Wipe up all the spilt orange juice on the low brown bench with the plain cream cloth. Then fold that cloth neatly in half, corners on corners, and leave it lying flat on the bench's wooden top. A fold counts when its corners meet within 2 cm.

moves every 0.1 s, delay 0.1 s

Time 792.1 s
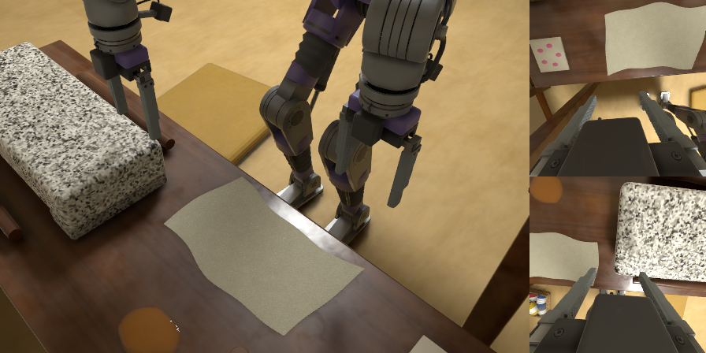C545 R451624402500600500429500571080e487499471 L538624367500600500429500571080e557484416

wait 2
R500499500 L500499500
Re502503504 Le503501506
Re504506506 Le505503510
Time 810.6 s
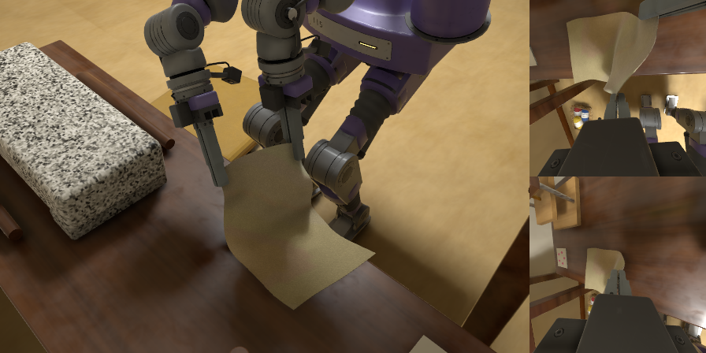C545 R486640382527583451445555562002e497523482 L517638397514598487430519569002e560504447

R516493475507495506500 L514497486509500510500
R517495475508497508500 L515498483509500510500
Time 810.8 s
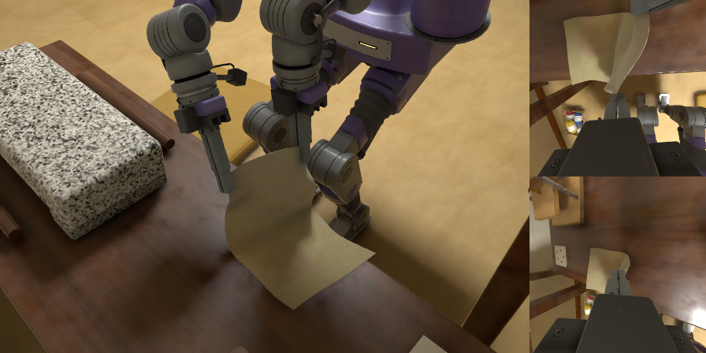C545 R489638377526586457440550563002e500524479 L519637394506600494430509570002e562503446

R519499475508499510500 L517500481509500510500
R520503475509500510500 L519503479509500509500
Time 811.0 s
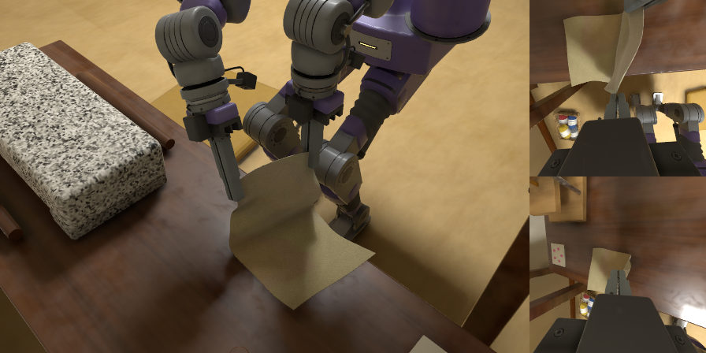C545 R493637371521590463436542564002e503526476 L522637390499600501429499571002e564504444

R520507476509500509500 L519507478509500509500
R519510477508500509500 L518510478509500508500
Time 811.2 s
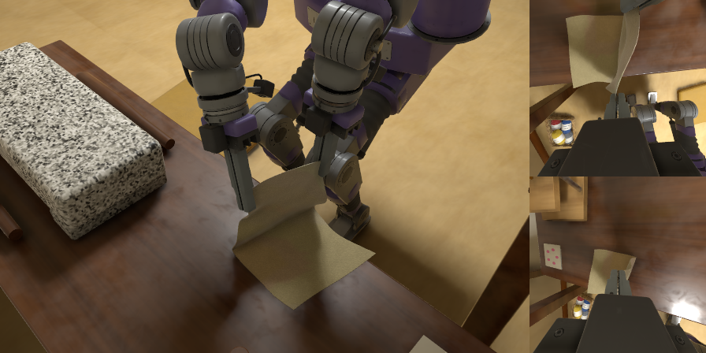C545 R498638366515594469433533567002e506530471 L527638386492599508430489570002e564506439

R518514477507500508500 L518513478507500507500
R518518478507500507500 L517517480506500506500
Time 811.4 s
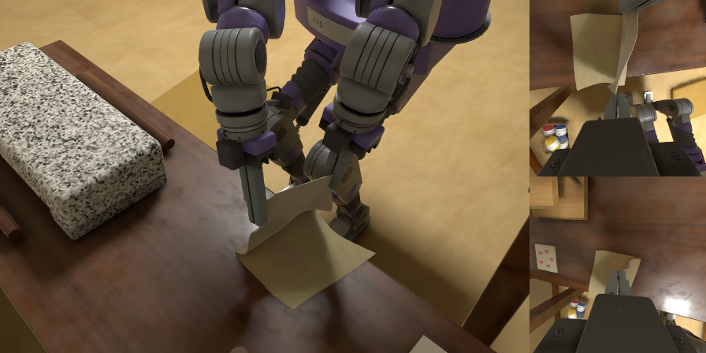C545 R502641361509596474431524568002e510536467 L530640381486598514431480569002e565509434

R516522480506500507500 L515521482506500506500
R513525482506500507500 L513524483506500506500
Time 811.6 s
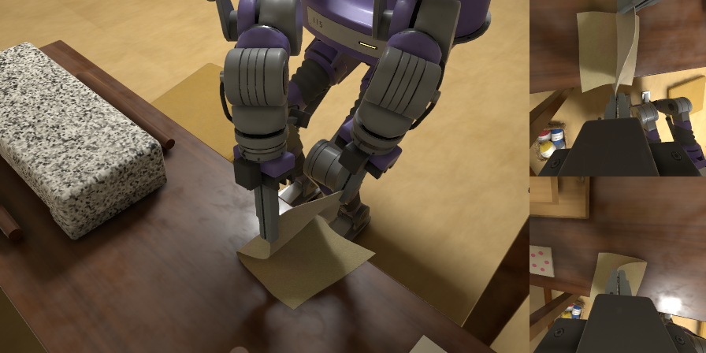C545 R505645356504598480430517570002e513544462 L534645377482597518432474568002e565513427

R510526486505500506500 L510527487504500504500
R507526489504500505500 L507527490502500502500
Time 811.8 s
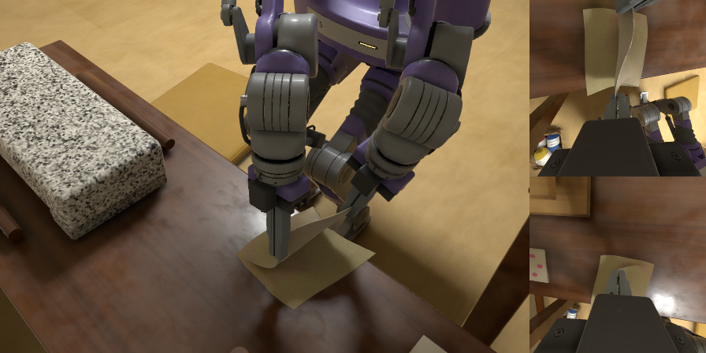C545 R508650353499599484430511570002e516553458 L537650373478595522433469567002e565519420

R504521493504500504500 L504522494502500501500
R503516496503500503500 L503516497
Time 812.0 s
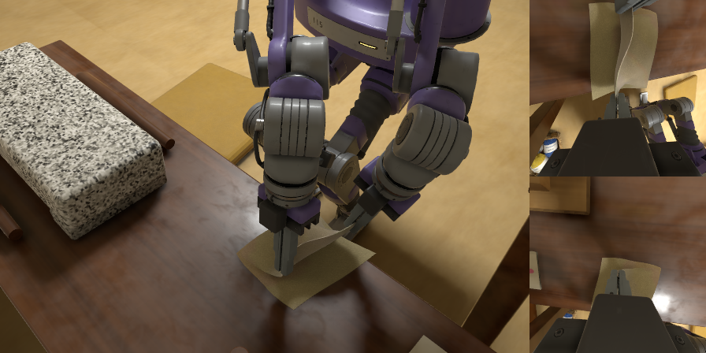C545 R509656351496599487429506570002e517560456 L538656371477594524433467567002e565523416

R501509499 L501508498
L500502500
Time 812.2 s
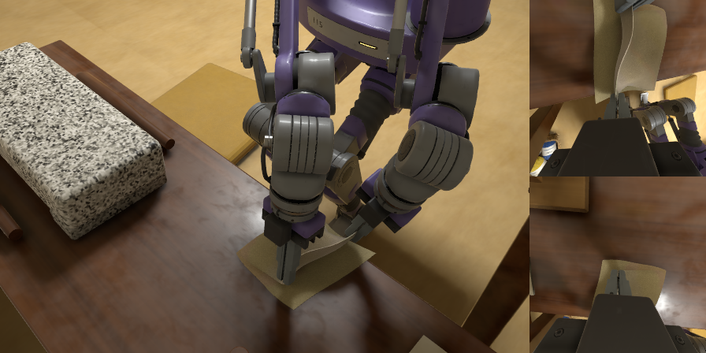C545 R510659350494599489429504571002e518563455 L538659371476594525434466566002e565525415

hold
L500500500500500501500
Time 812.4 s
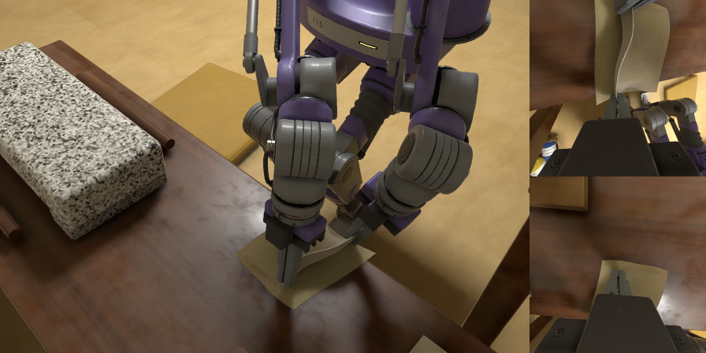C545 R510659350494599489429504571002e518563455 L538659371477594524433466567002e565525415

hold
hold
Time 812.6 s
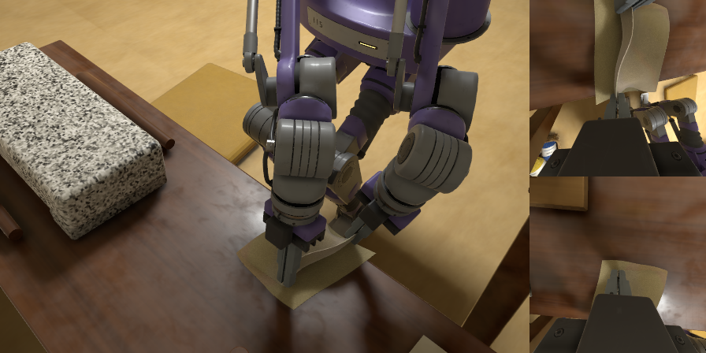C545 R510659350494599489429504571002e518563455 L538659371476594524434466567002e565525415

hold
R498500497
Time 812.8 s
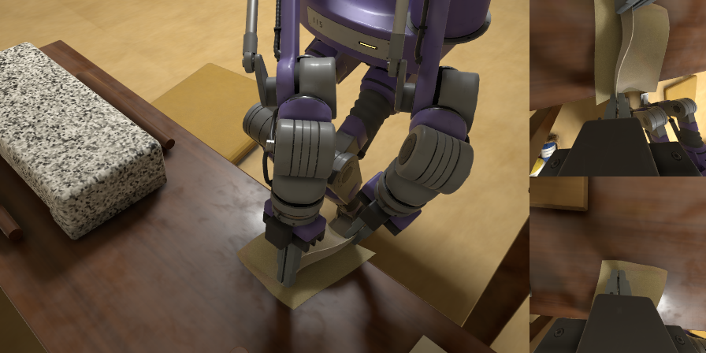C545 R510659350494599489429504571002e518563455 L538659371476594524434466567002e565525415

R496500496500500500540 L500500500500500500534
R496500497500500500540
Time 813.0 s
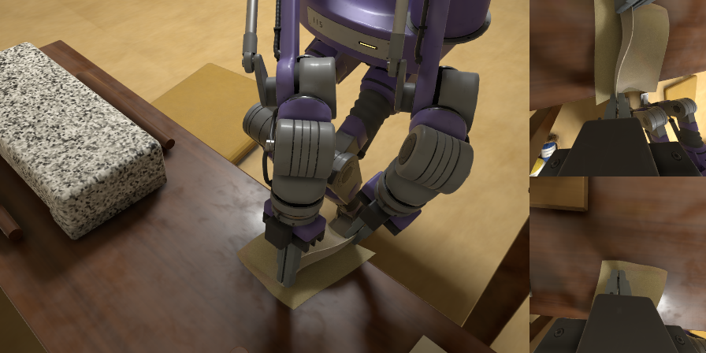C545 R510659350494599489429504571002e518565455 L538659371476594524434466567002e565525415

R497500499500500501540
R500500499500500501540
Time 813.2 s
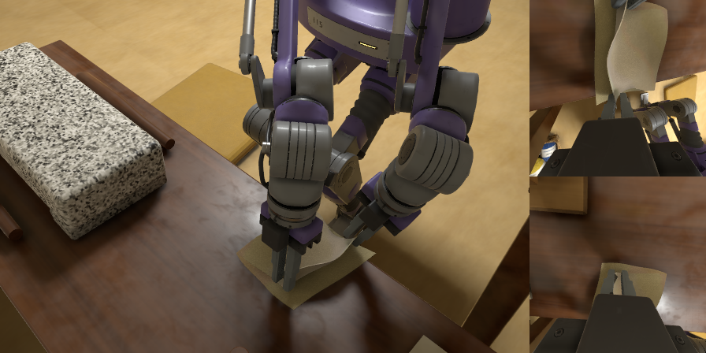C545 R508659349494599489429504571026e518566455 L538659371476594524434466567024e565525415

R501500500500500500540
R500500500500500500532 L500500500
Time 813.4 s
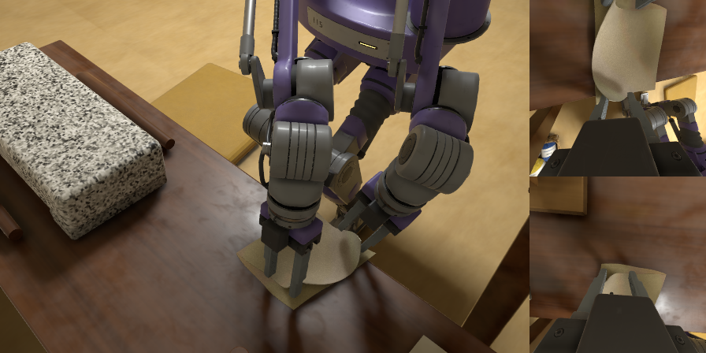C545 R508659349494599489429503571055e518566455 L538659371476594524434466567036e565525415

R500500500
hold
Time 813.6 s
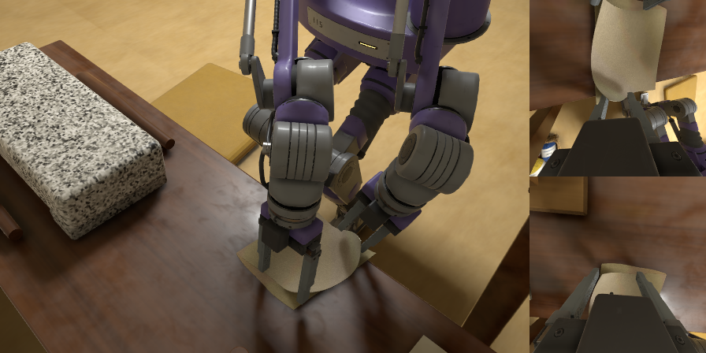C545 R508659349494599489429503571080e518566455 L538659371476594524434466567036e565525415

R501499500 L501500499
R501493499 L507498493497500497500
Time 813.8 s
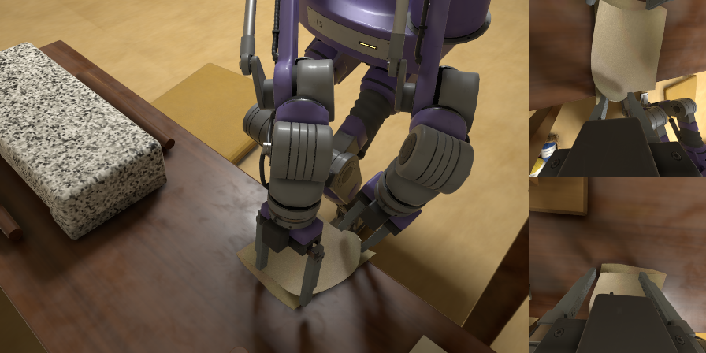C545 R509659349494599489429503571080e518566455 L538659371476594524434466567036e565525415

R500487500 L513494487494500494507
R498489507498500503500 L515483486492500492500
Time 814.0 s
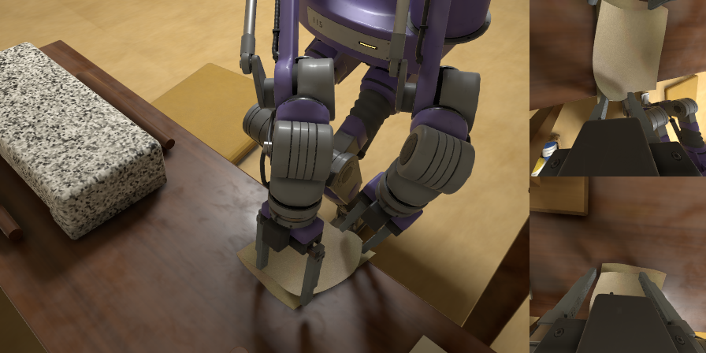C545 R509657349494599489429503571080e518564455 L540658369479595522433470567036e566523416

R495495515497500506500 L513472487490500490514
R494502518497500507500 L512463488490500490500
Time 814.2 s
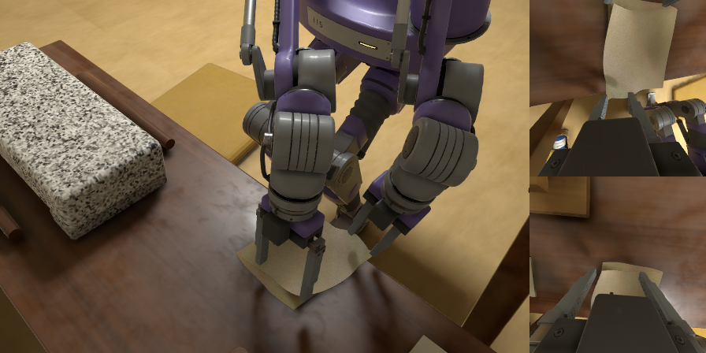C545 R508655351491599487429502571080e518556457 L543654366485598516431478569049e566518421

R494508516497500506500 L511458488491500491504
R497514509 L512456488492500493500
